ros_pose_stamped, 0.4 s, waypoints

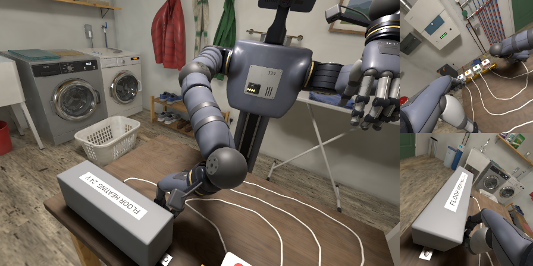R 640 -115 53, 10 -4 -99, -33 -94 1, 6, tips 14 37 124, 26 58 126, 8 59 126, -10 43 56, -22 42 51. L 454 196 341, 0 0 -100, -100 0 0, 96, tips 15 12 123, 21 -106 124, 4 -106 125, -13 -107 122, -28 -104 102. Base. Camera 910 25 459, -83 -27 -50, -36 93 11
right_pose: {position: {x: 0.6404, y: -0.1153, z: 0.0528}, orientation: {x: 0.985, y: -0.167, z: 0.051, w: 0.012}}
right_gripper: {position: 0.0060}
right_thumb: {thumb_x: 0.0140, thumb_y: 0.0375, thumb_z: 0.1237}
right_index: {index_x: 0.0258, index_y: 0.0582, index_z: 0.1260}
right_middle: {middle_x: 0.0079, middle_y: 0.0587, middle_z: 0.1257}
right_ring: {ring_x: -0.0104, ring_y: 0.0425, ring_z: 0.0561}
right_little: {little_x: -0.0220, little_y: 0.0422, little_z: 0.0511}
left_pose: {position: {x: 0.4540, y: 0.1964, z: 0.3410}, orientation: {x: 0.707, y: -0.708, z: 0.000, w: 0.000}}
left_gripper: {position: 0.0960}
left_thumb: {thumb_x: 0.0151, thumb_y: 0.0120, thumb_z: 0.1231}
left_index: {index_x: 0.0211, index_y: -0.1056, index_z: 0.1242}
left_middle: {middle_x: 0.0040, middle_y: -0.1062, middle_z: 0.1253}
left_ring: {ring_x: -0.0125, ring_y: -0.1069, ring_z: 0.1215}
left_little: {little_x: -0.0281, little_y: -0.1044, little_z: 0.1022}
base: {forward: 0.0000, left: 0.0000, turn_left: 0.000}

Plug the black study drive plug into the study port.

right_pose: {position: {x: 0.6494, y: -0.1147, z: 0.0526}, orientation: {x: 0.984, y: -0.170, z: 0.057, w: 0.010}}
right_gripper: {position: 0.0000}
right_thumb: {thumb_x: 0.0186, thumb_y: 0.0681, thumb_z: 0.1085}
right_index: {index_x: 0.0207, index_y: 0.0402, index_z: 0.1184}
right_middle: {middle_x: 0.0052, middle_y: 0.0418, middle_z: 0.1171}
right_ring: {ring_x: -0.0102, ring_y: 0.0424, ring_z: 0.0559}
right_little: {little_x: -0.0213, little_y: 0.0414, little_z: 0.0517}
left_pose: {position: {x: 0.4557, y: 0.1964, z: 0.3402}, orientation: {x: 0.707, y: -0.708, z: 0.000, w: 0.001}}
base: {forward: 0.0001, left: 0.0000, turn_left: 0.000}
